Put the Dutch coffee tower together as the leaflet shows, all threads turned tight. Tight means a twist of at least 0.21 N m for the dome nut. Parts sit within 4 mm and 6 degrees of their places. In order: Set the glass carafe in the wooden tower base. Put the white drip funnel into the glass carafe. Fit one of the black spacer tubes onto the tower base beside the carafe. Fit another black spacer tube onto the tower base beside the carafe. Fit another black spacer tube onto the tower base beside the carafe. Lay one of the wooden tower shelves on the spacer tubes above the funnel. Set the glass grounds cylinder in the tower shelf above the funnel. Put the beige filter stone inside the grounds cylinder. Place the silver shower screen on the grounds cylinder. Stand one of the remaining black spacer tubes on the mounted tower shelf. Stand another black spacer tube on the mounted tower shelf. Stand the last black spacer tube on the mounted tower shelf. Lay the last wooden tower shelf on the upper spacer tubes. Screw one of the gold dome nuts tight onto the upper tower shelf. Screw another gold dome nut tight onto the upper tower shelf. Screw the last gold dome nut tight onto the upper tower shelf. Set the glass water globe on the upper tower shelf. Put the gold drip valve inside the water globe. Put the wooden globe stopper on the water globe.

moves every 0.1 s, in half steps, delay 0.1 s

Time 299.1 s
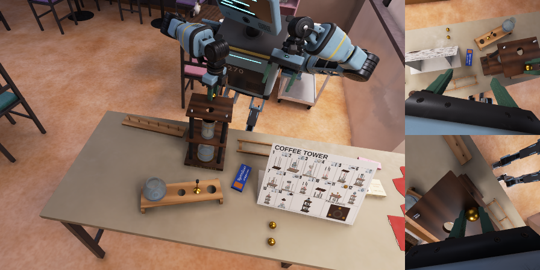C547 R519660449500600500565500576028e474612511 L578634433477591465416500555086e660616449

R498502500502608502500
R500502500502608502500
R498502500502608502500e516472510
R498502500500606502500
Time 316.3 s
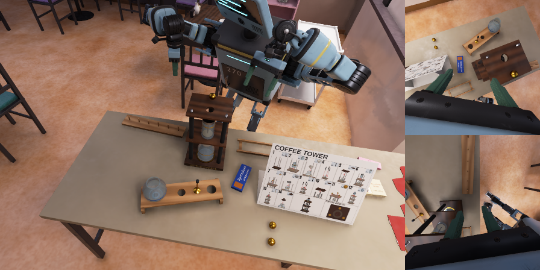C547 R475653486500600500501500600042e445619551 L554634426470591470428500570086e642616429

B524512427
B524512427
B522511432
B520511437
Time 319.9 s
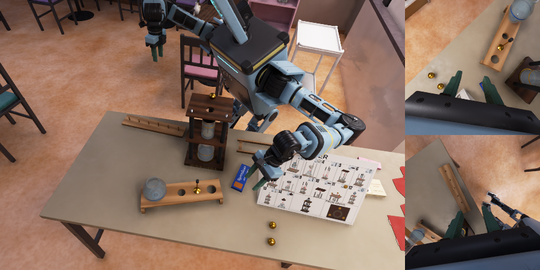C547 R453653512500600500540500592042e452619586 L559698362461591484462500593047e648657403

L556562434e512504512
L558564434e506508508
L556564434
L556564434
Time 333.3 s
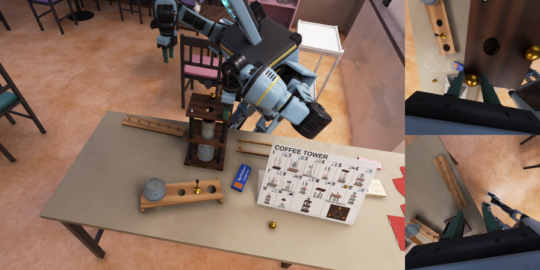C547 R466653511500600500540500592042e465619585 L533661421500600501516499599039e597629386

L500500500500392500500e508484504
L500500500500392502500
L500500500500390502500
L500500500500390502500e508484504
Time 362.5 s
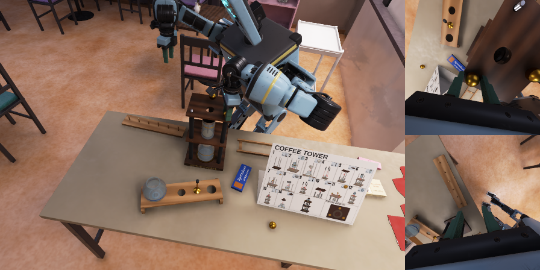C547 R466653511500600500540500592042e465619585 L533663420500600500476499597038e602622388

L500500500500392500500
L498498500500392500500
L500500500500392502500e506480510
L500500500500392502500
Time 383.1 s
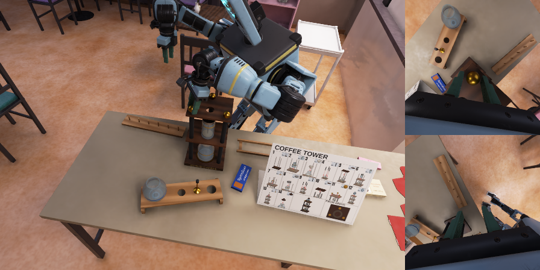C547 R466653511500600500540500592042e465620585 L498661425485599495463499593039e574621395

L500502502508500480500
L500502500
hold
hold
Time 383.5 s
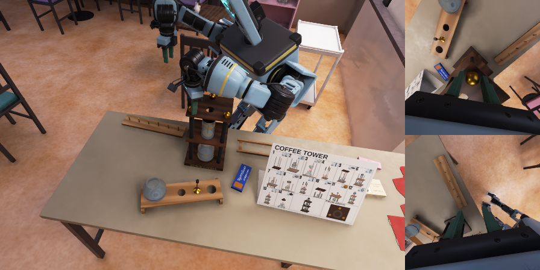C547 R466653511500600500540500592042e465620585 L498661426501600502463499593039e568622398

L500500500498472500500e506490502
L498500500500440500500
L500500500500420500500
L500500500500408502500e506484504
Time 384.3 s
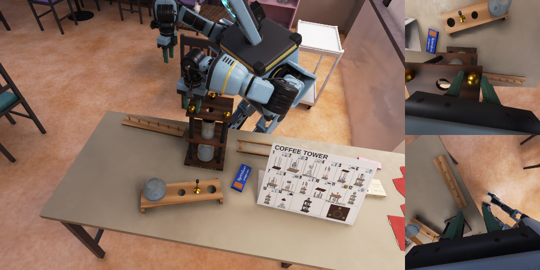C547 R466653511500600500540500592042e465620585 L498661425500600501403500523039e570617400

L500500502500402500500
L500500500500404502500e508482506
L500500498500416502500
L500500500500432500500
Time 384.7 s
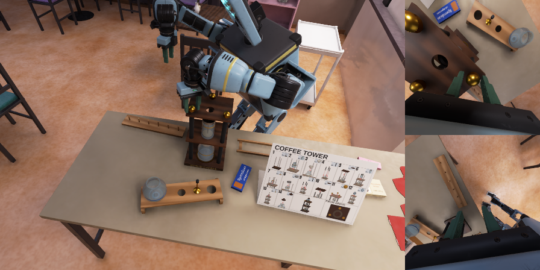C547 R466653511500600500540500592042e465620585 L498662425499600500413500451039e571613401

L500502500500460500500
hold
hold
L498498500500532500486e498502500
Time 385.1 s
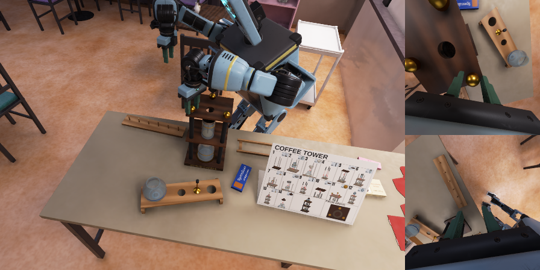C547 R466653511500600500540500592042e465620585 L498662425499600500434499425039e571612402

L498500502500566500500
L498500502500588500500
L500502500500600498500e494518492
L500502500500608500500
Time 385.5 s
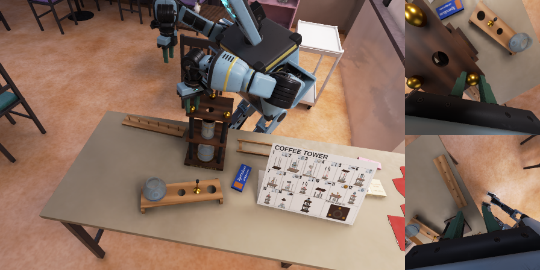C547 R466653511500600500540500592042e465620585 L498661425499600500409499459029e570614401

L500502500500610500494e494516494
L500502500500608498500
L500502500500608498500
L500502500500608498500e492518496
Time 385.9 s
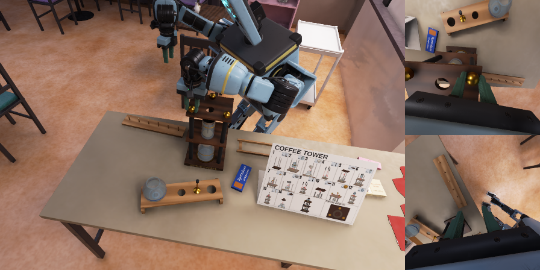C547 R466653511500600500540500592042e465620585 L498661425499600501408499540028e569618399

L500502500500608500500
L500502500500608500500
L500502500498610500500e494510498
L500502500498608500500
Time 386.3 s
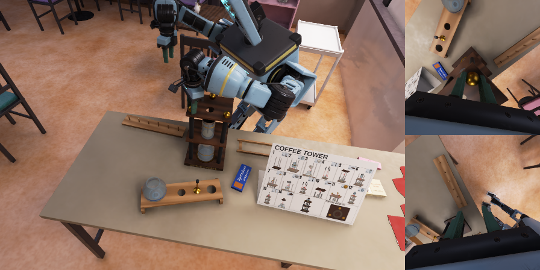C547 R466653511500600500540500592042e465620585 L498662425500600501467499594028e568622398

L500502500498608498500
L500502500498608498500e494516498
L500502500500608500500
L500502498500608500500e496510498
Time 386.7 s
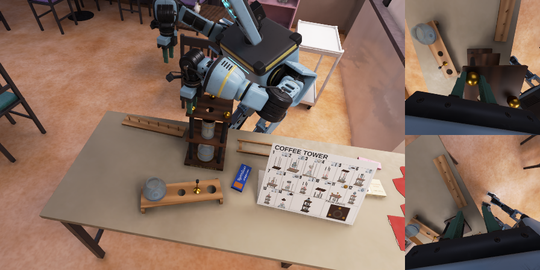C547 R466653511500600500540500592042e465620585 L498662426501600500548499588028e566625398

L500502498500608500500
L500502498498608500500
L500502498498604500500e496506500
L500502498500594500500e508488500
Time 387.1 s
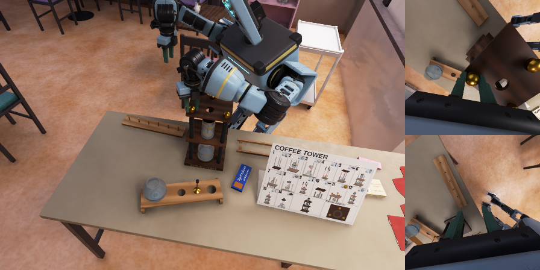C547 R466653511500600500540500592042e465620585 L498662426501600500597499524028e565628397

L500502498500570500510e508482502
L500502498500512500500
L500500500500454500500e502486504
L500498502500416500500
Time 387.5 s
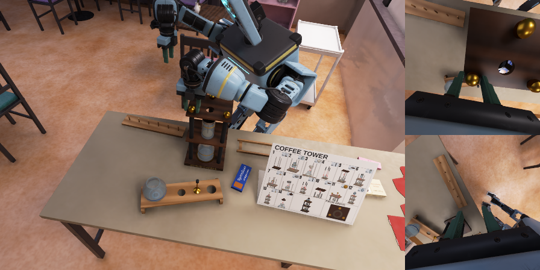C547 R466653511500600500540500592042e465620585 L498662425501600500598499480038e566626398

L500498502500398500500
L500498500500392500500e506482504
L500500500500392500500
L500500500500392500500
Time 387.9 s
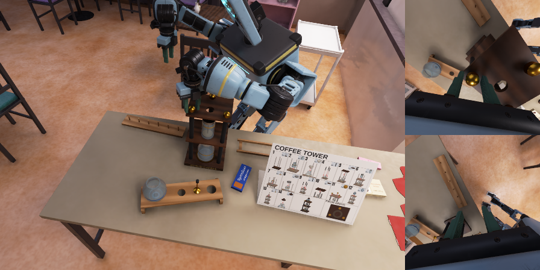C547 R466653511500600500540500592042e465620585 L498662425501600500587499550038e567622398

L500502500500392500500e508484504
L500500500500392500500
L500498502500392500500
L500500500500392500500e508480506
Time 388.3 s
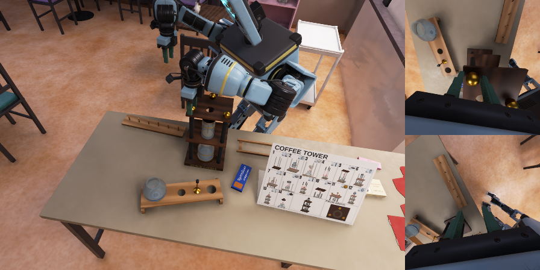C547 R466653511500600500540500592042e465620585 L498662425501600501522499598038e568619399

L500500500500392502500
L500500500500392502500
L500500500502392500500e506480508
L500500500502392500500
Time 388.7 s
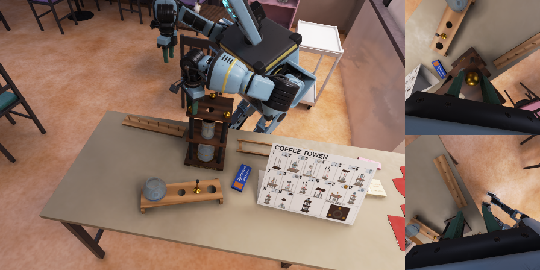C547 R466653511500600500540500592042e465620585 L498662426500600501443499582038e570615400

L500500500500392500500
L500500500500392500500e506478512
L498500500500392500500
L500500500500392500500
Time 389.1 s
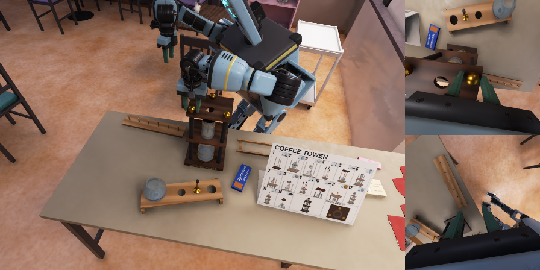C547 R466653511500600500540500592042e465620585 L498662425500600501401500513038e571610403

L500500500500394502500e506474514
L500500500500408500500
L500498500500426500500
L500502500500458500500
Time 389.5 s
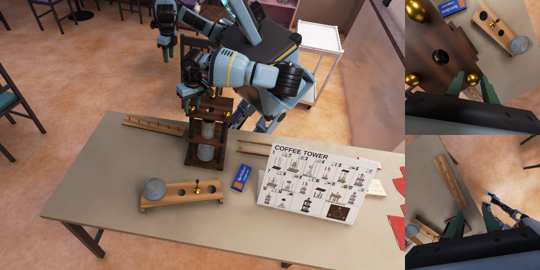C547 R466653511500600500540500592042e465620585 L497662425499600501420500439038e572606406

L500500500500486500500
hold
hold
L500500500500532500487
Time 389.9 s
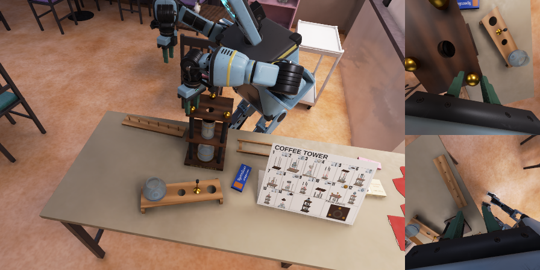C547 R466653511500600500540500592042e465620585 L497662425500600501434500425038e572605406

L500500500500566500500e500510492
L500500500500588500500
L500500500500600500495
L500500500500606500500e496522488
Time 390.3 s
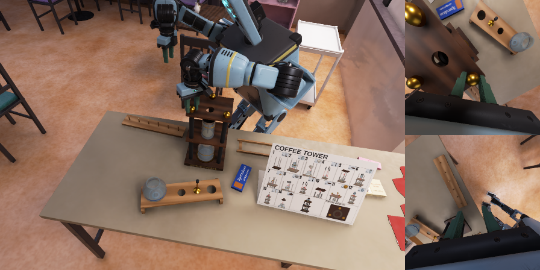C547 R466653511500600500540500592042e465620585 L498662425500600501408500460028e572607405

L500500500500608500500
L500500500500608500500
L500500500500608500500e496518490
L500500500500608500500
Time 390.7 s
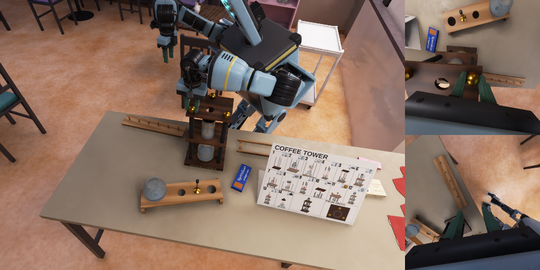C547 R466653511500600500540500592042e465620585 L498662425500600501408500539028e571613402

L500500500500610500500e494518492
L500500500500608500500
L500500500500608500500e494518494
L500500500500608500500
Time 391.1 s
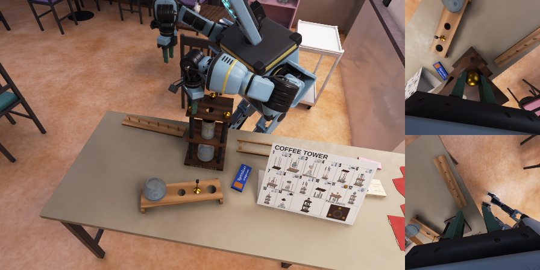C547 R466653511500600500540500592042e465620585 L498662425500600501467499594028e569617400

L500500500500608500500e494514496
L500500500500608500500
L500500500498608500500
L500500500498608500500e494512498
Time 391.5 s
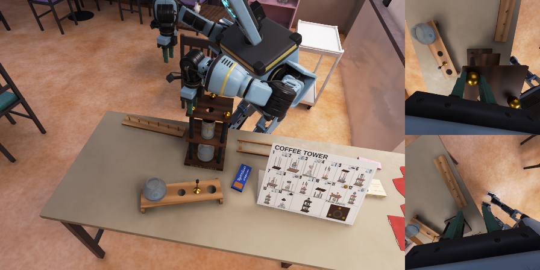C547 R466653511500600500540500592042e465620585 L498662425501600501547499588028e568620399

L500500500500608500500
L500500500500608500500
L500500500498606500500e496510498
L500500500498594500500
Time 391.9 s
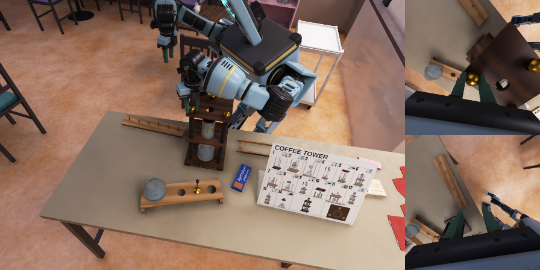C547 R466653511500600500540500592042e465620585 L498662425501600500597499525028e567624398

L500500500500570500510
L500500500500512500500
L500500500500454500500e504490502
L500498500500416500500
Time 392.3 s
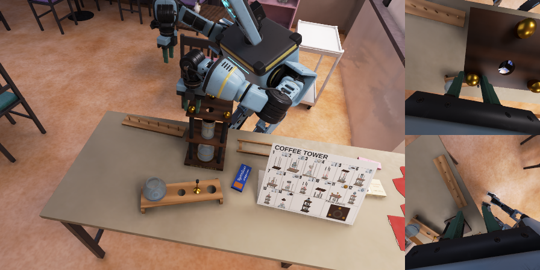C547 R466653511500600500540500592042e465620585 L498662425500600500598499480038e566626398

L500498500500398500500
L500500500500394500500e506484504
L500502500500392500500
L500500502500390500500
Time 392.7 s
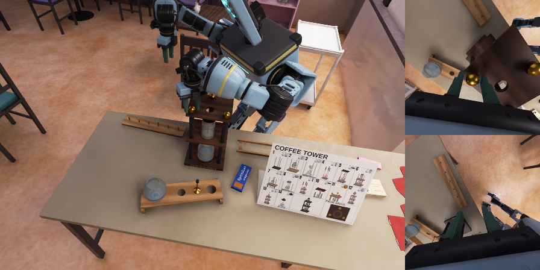C547 R466653511500600500540500592042e465620585 L498662425501600500587499549038e567623398

L500500502502392502500e506482504
L500500500500392502500
L500498500500392500500
L500500500502392500500e506482506
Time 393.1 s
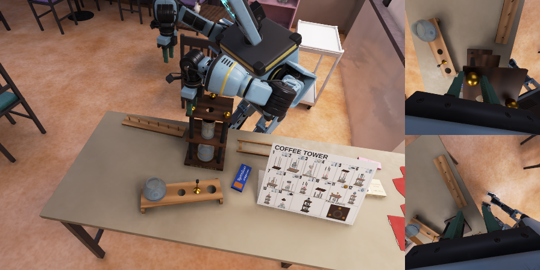C547 R466653511500600500540500592042e465620585 L498662425500600500522500598038e569619399

L500500500502392500500
L500500500500392500500
L500500500500392500500e506480508
L500500500500392500500
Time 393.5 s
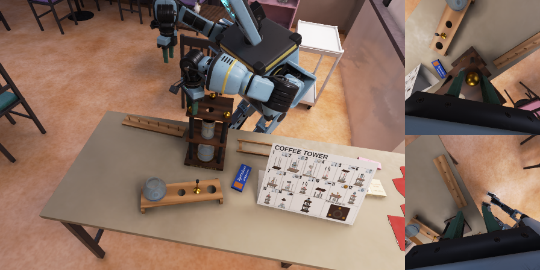C547 R466653511500600500540500592042e465620585 L498662425500600501443499582038e570616400

L500500500500392502500e508476510
L500500500500392500500
L500500500500392500500
L500500500500392500500e506478512
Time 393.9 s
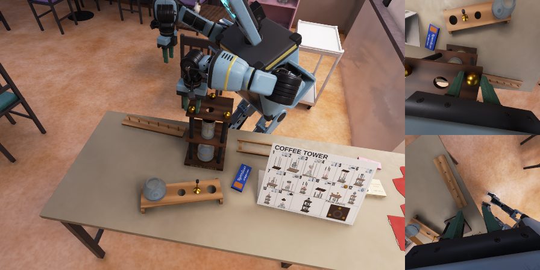C547 R466653511500600500540500592042e465620585 L498662425500600501401500514038e571611403

L500500500500394502500
L500500500500406502500
L500500500500424500500e504482512
L500500500500458500500
